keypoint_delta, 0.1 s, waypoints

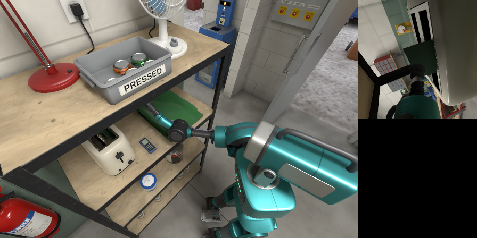R -345 575 494, -65 31 -69, 21 95 23, 40. Camera 1799, -1 76 66, 100 1 0

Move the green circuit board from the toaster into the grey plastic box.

R493503493
